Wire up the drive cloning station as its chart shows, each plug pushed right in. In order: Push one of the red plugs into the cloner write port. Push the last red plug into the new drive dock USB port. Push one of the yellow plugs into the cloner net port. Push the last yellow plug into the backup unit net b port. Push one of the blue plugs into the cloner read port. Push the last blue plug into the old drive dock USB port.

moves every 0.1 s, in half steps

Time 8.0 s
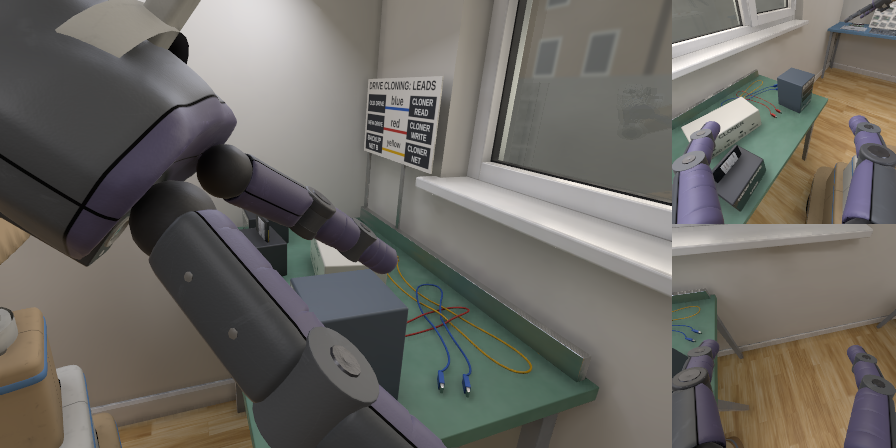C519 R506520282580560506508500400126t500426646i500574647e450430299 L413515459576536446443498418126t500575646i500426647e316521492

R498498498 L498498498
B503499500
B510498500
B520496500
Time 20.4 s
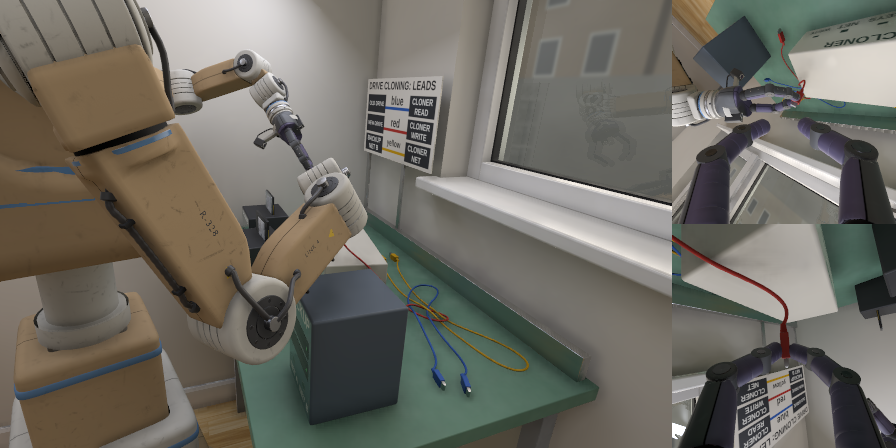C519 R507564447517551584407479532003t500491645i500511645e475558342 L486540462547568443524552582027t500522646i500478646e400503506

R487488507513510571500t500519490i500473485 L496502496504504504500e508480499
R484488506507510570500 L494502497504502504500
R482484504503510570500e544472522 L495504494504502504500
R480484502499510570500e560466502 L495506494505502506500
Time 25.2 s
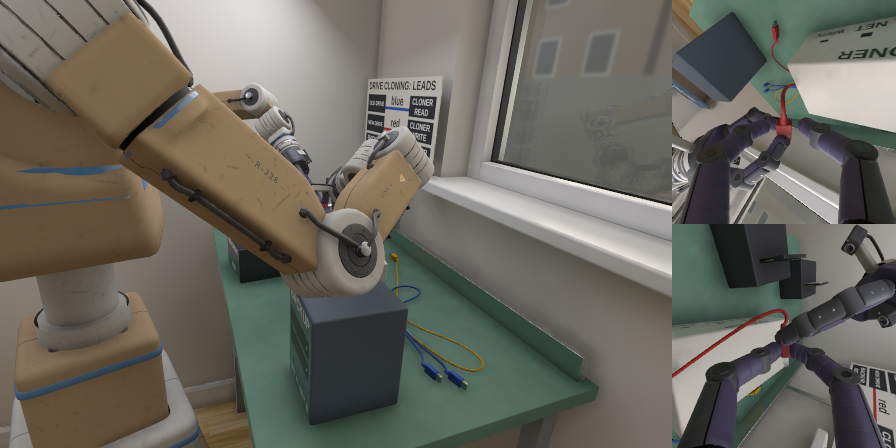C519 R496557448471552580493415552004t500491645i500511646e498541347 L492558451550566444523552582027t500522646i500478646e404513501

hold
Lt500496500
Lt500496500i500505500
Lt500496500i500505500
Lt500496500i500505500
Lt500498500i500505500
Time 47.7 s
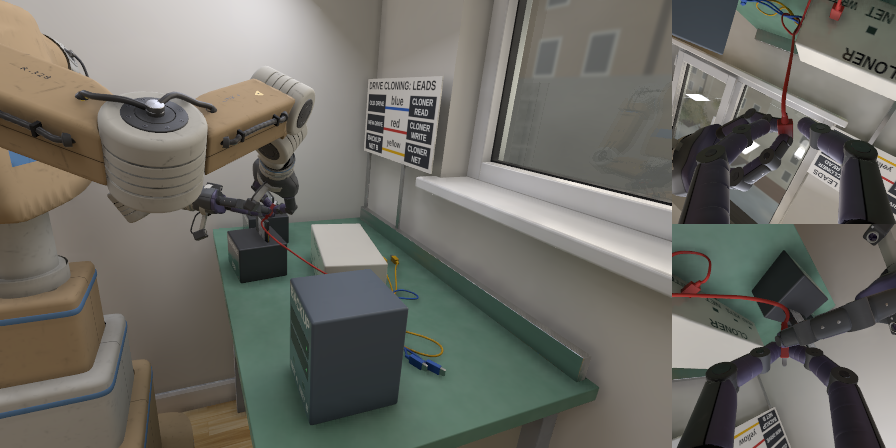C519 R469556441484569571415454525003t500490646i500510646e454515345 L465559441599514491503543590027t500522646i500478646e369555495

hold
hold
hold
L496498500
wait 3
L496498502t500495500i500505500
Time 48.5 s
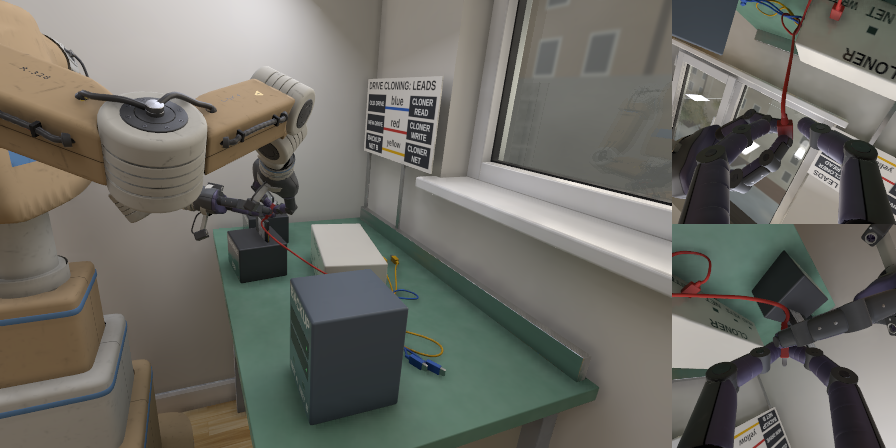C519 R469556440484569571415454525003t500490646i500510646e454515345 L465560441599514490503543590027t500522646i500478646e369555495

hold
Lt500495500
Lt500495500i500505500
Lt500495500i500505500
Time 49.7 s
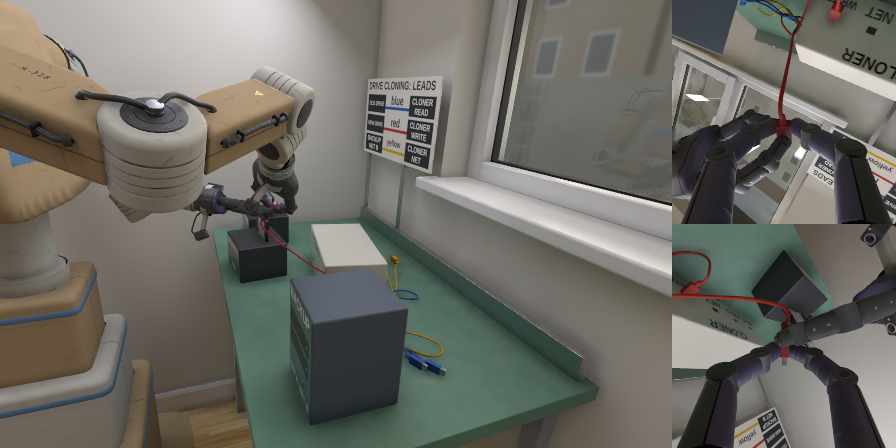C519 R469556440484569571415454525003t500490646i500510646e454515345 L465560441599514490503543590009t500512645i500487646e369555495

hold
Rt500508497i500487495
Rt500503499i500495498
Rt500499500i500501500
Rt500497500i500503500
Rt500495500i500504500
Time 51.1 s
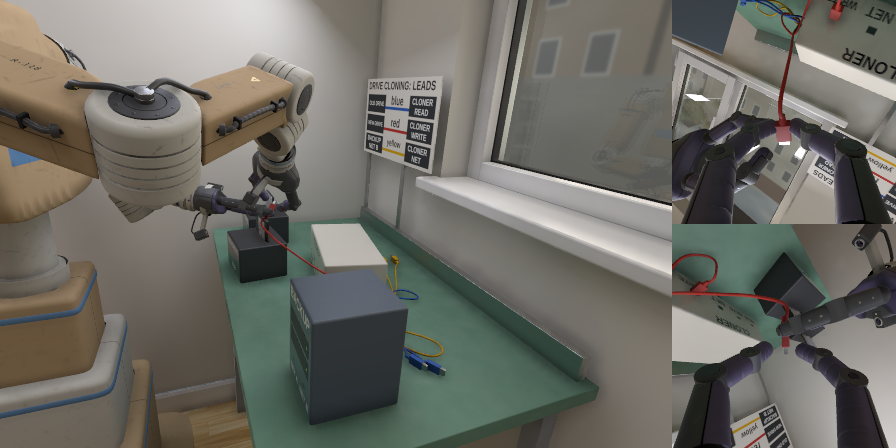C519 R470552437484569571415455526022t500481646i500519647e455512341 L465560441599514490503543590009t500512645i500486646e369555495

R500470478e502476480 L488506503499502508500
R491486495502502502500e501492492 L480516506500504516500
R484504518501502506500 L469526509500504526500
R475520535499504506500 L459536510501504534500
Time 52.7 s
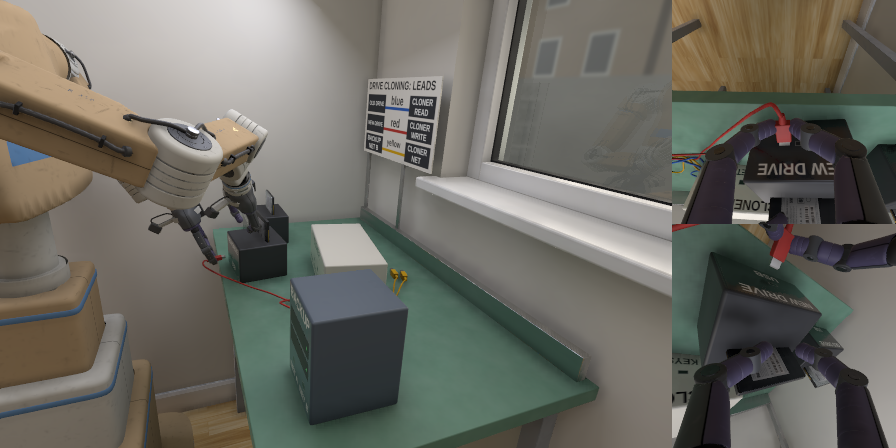C519 R446577472494579562426455550022t500481646i500519647e448523374 L428597463537592511461504592009t500512645i500486646e365555504

R490508519500504496500 L494510523505490510500
R493506515500502496500 L496508518505492508500
R495502509500502496500 L497502510
L498498502502498502500
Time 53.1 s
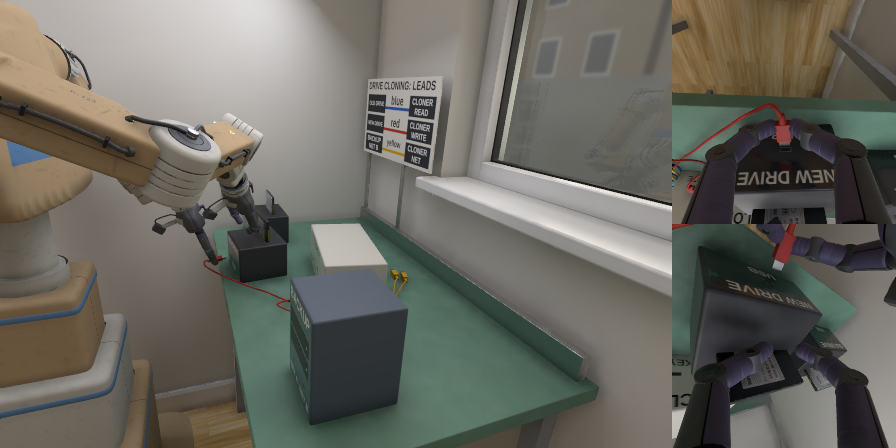C519 R445579475497579561426457552022t500481646i500519647e446524378 L427599467532594515456500590009t500512645i500486646e366555503

hold
L498498498
hold
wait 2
R500498496 L500496498
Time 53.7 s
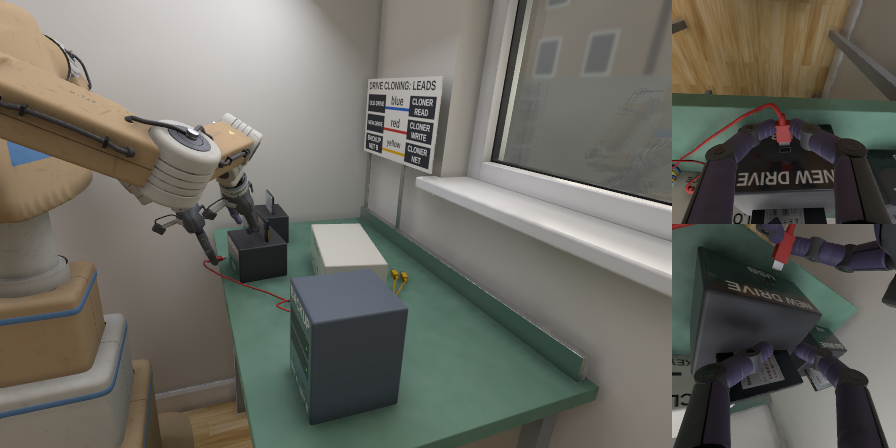C519 R445579475497579561426457552022t500481646i500519647e446524377 L427599467531594516456500590009t500512645i500486646e366555503

hold
hold
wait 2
R498506498t500503500i500497500 L504498502498500502500
R498514498t500505500i500494500 L509498505497500506500
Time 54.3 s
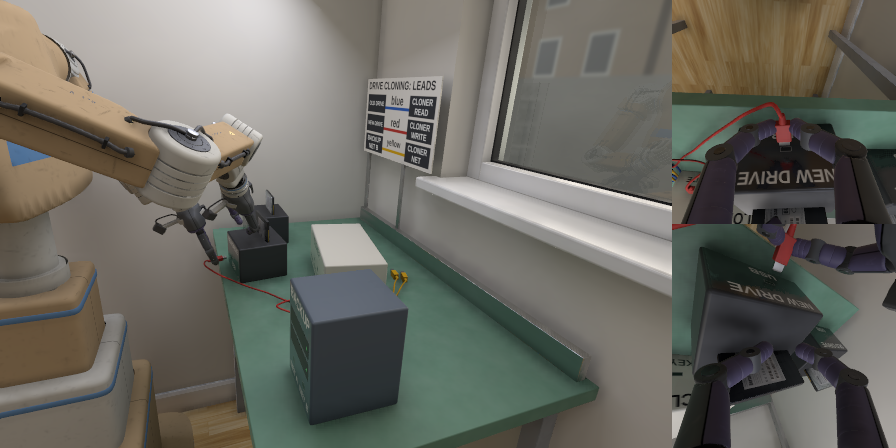C519 R446580474497579561426457552021t500481646i500519647e446524377 L428599467531594515456500590009t500512645i500486646e366555502

R496518498t500505500 L513498507495498509500
R496516498t500505500i500494500 L511498507497498506500
R496518496500500502500t500505500i500494500 L509498505498500504500
R498518496t500505500i500494500 L509498505t500476487i500537477
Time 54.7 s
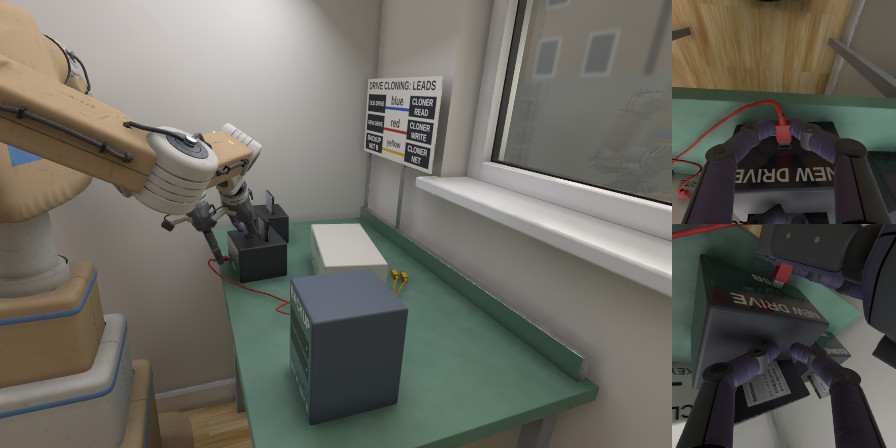C519 R445584474496579561426457551006t500490645i500512647e445526377 L431599468526596513456500590009t500512645i500486646e365556498

R496522496t500503501i500494500 L509498505
R494522499t500501502i500494500 L506498503
R494520499t500495503i500497499
Rt500500501i500485493
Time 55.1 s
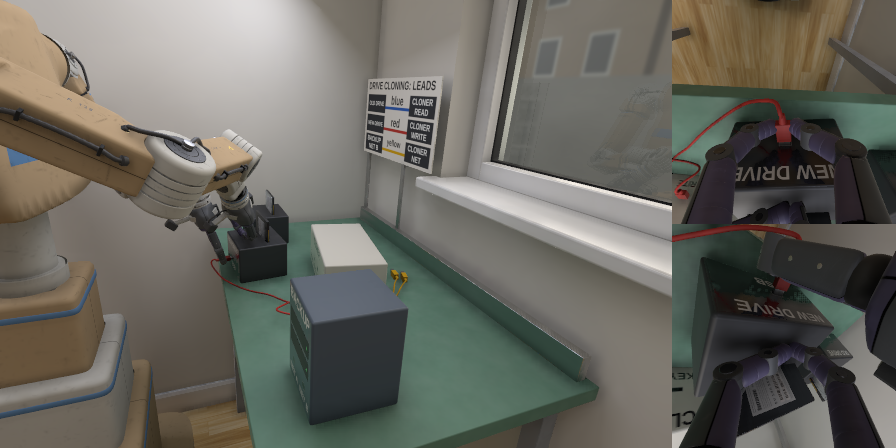C519 R446585474496578562426456551000t500500642i500511649e444527376 L432599469526596513456500590009t500512645i500487646e366556497

Rt500508496i500471484
Rt500516491i500460474
R494514497t500517490i500459473
R495516494
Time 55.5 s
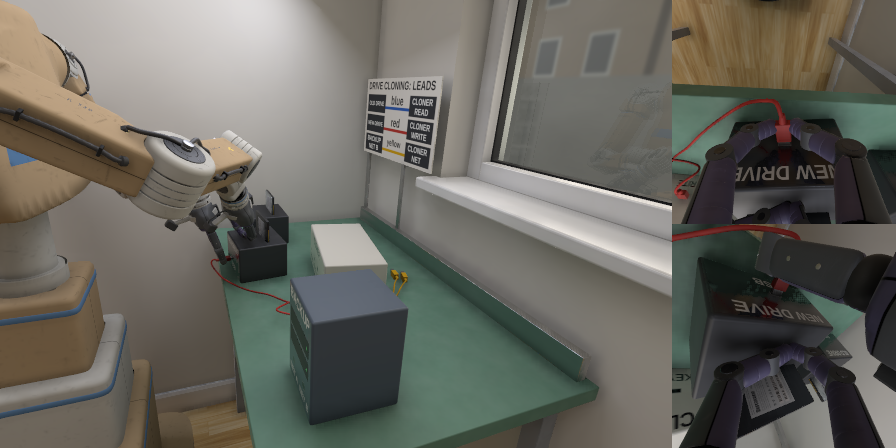C519 R445586474496578563426455551000t500501642i500510647e444527376 L432599469526596513456500590009t500512645i500486646e366556497

R495520494
Ri500460473
R495522494
hold
hold
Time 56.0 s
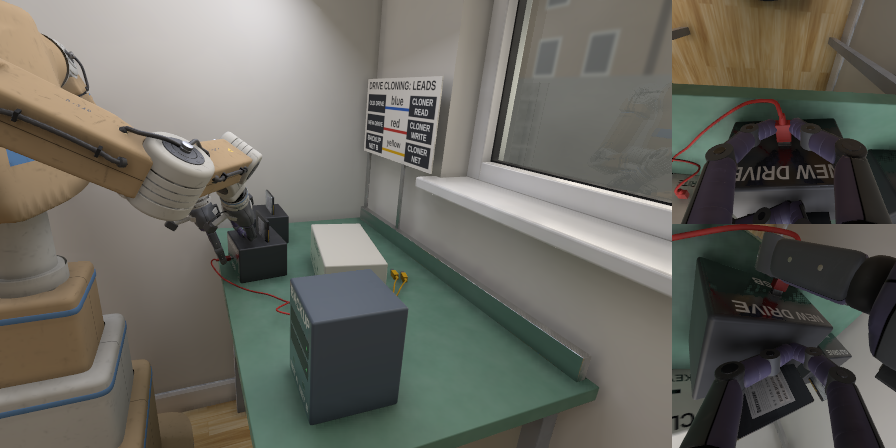C519 R445586474496577563427455551000t500502642i500510647e444528376 L432599469526596513456500590009t500512645i500487646e366556497

L504498504
R496524496 L511498505
L513496507
L513496507
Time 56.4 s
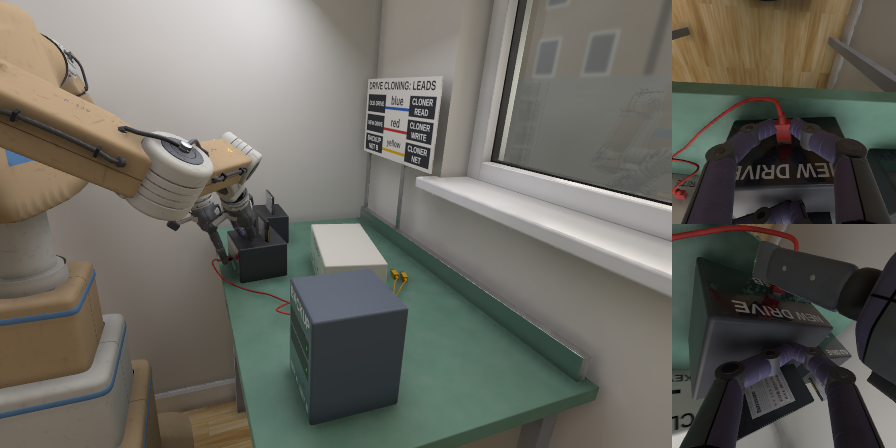C519 R445586474496577563427455550000t500502642i500510647e444528376 L433599469525596513456500590009t500512645i500487646e366556496

L513496507
hold
L509496505
L511496505
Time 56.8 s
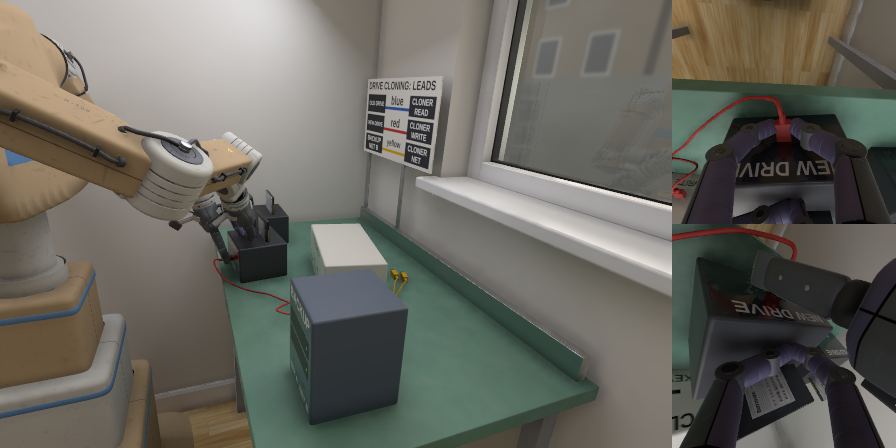C519 R445586474496577563427455550000t500502642i500510647e444528376 L434599470525596513456500590009t500512645i500487646e366556495

hold
R493524495
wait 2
Rt500512492i500464477 L502498502t500488495i500520491
R493518495t500498499i500481490 L498494498t500499500i500501500
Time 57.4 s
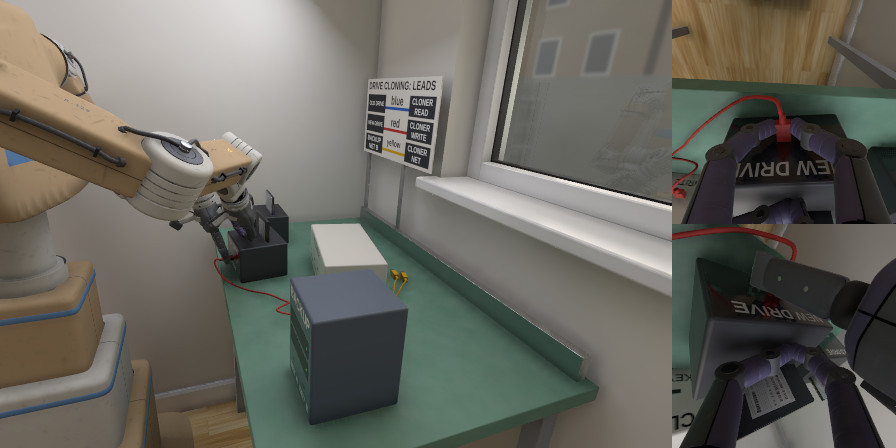C519 R445586475496577563427455551000t500502642i500510647e444528376 L434599470525596513456500590010t500513645i500487646e366556495

R496496496t500482504i500503498 L494480497499500494500t500502500i500498500
R496470496t500479505i500512500 L489462495501502488500t500504500i500496500
R493446495500500500500t500479505i500513500 L485444493502502482500t500505499i500495499
R491432491502498500500t500487502 L487432491506500477500t500506500i500495500
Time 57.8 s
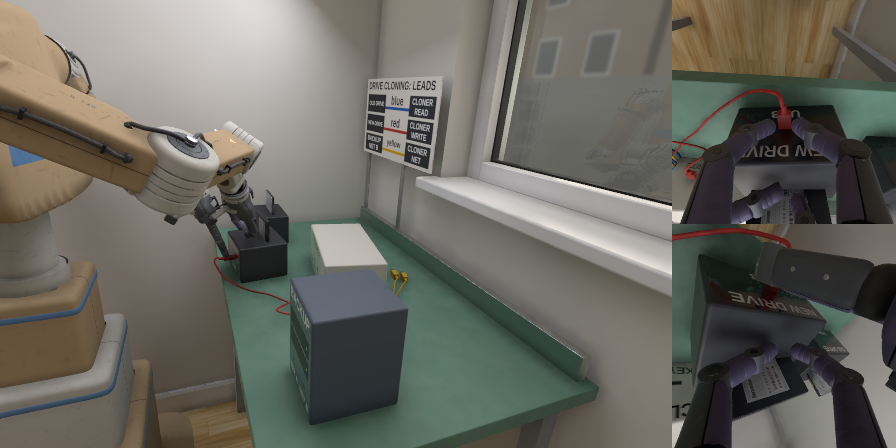C519 R445581474496578562427455551018t500482646i500517646e446525376 L433593469533593513457503590017t500517645i500483646e367554503

R491424485506496499500t500495500 L503422488507500465500
R496414482508496497500 L523418484509500451500
R506410481510498497500 L546422481506502441500
R514404481510498495500 L571424483504508435500
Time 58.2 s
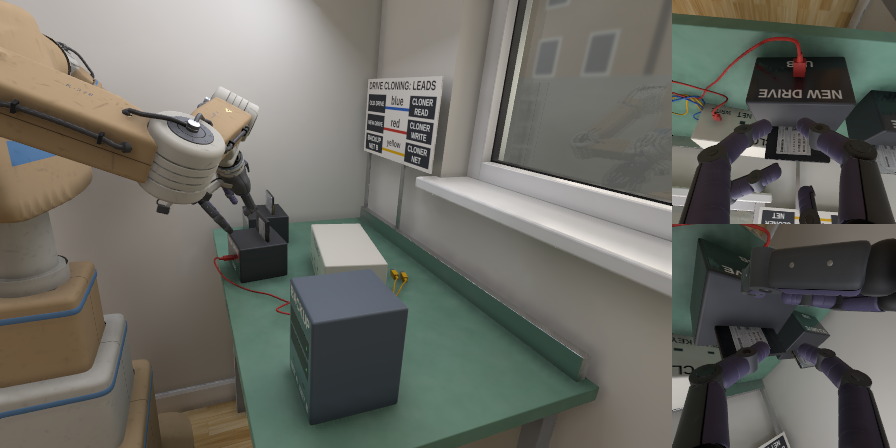C519 R445563471496575566425454547028t500477646i500522647e450520372 L439576466563576519459511591024t500521646i500480646e381538516

R518404478510502497500 L589436489504522439500
R520406476510506499500 L600450496509534449500
R514418477506508503500e520456476 L599476505519546466500
R508436475503508506500e520450474 L590502512528552481500
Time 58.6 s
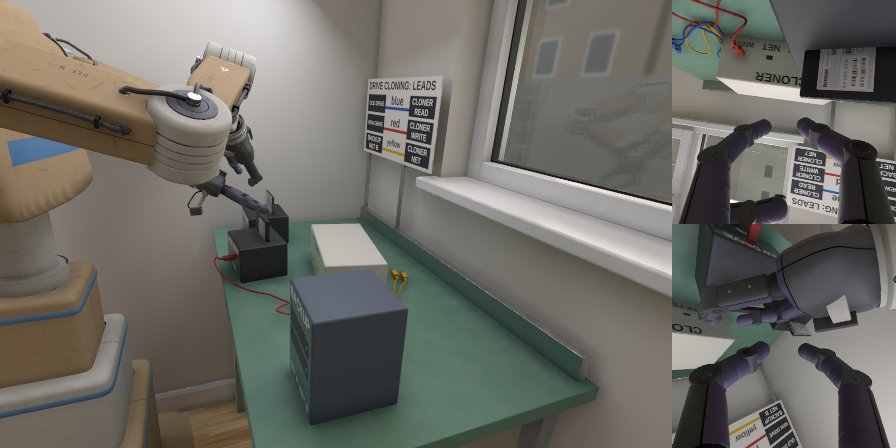C519 R449544466499570571426451547028t500477646i500522647e454511367 L460565465588547506485514598025t500521646i500480646e393515522

R502450478501508508500e516456476 L577518523528548495500
R498464480499508510500e510466481 L561524526517538510500
R494472480499506512500e507472487 L547524532502524524500
R492478481499506512500e506474483 L535520535487512533500
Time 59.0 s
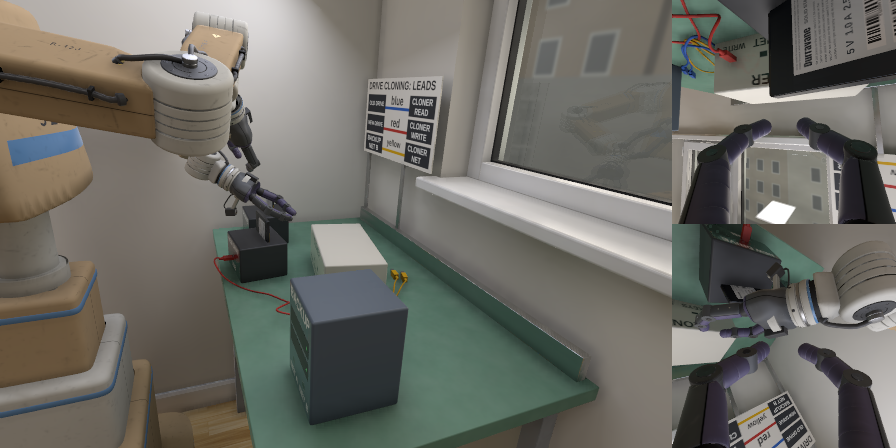C519 R449536462499570571433446551028t500477646i500522647e457503362 L475570470586550488512502599025t500521646i500480646e388514528

R488482483497506512500e505480487 L524512538472496541500
R489482485497508514500e503482492 L514504543462482546500
R489486487499508512500e503484490 L502500544460472548500
R489490489499506512500e501488494 L494496541460466548500
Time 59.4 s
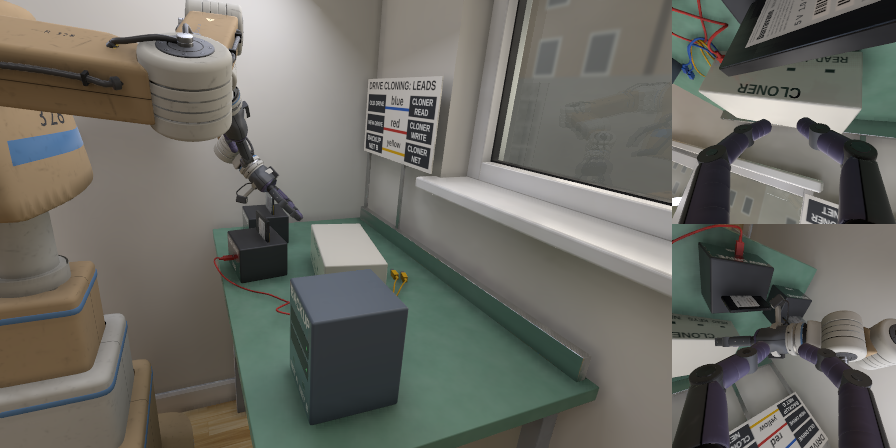C519 R448533459496571571441441556028t500477646i500522647e458499360 L478573479569570481497529596025t500521646i500480646e389510530

R489490489499506512500e501490494 L490492541460460546500
R489488489499506512500e501492494 L486488542462456542500
R489490489497508512500e501492494 L482490544464452542500
R489490491497508512500e501490494 L482486546464450542500
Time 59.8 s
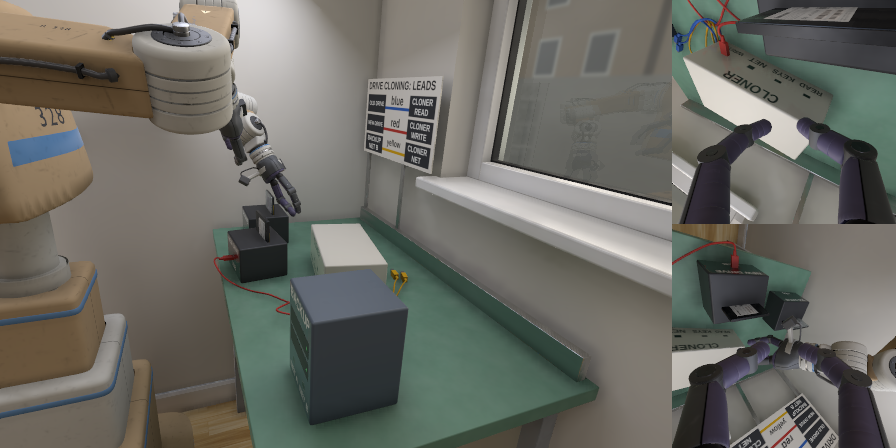C519 R446531457493571570448437559028t500477646i500522647e458497358 L475572487553582477463547580025t500521646i500480646e391507529

R489492489499506510500e501490492 L480486546467450537500
R489492489499506510500e501492490 L477486548469448537500
R487490487497506512500 L475484551471446537500
R487492485497508512500 L473484557473442537500
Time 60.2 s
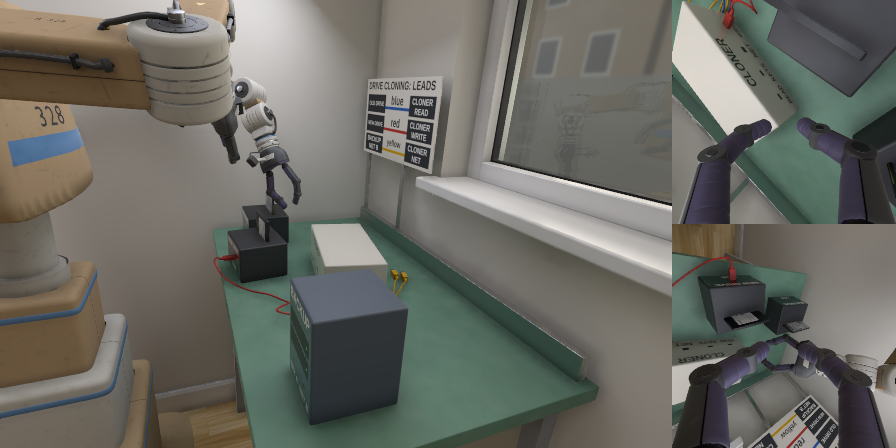C519 R444530454491572569458434563028t500477646i500522647e458495356 L470569499537589473420545540025t500521646i500480646e392503529

R487492485497508510500 L470486561477444534500
R487492485497506510500 L466486564479444532500e504464502
R486490483497504508500 L464484564481446530500e499456506
R488492481496502504500e499484488 L464484566485448528500e498460504
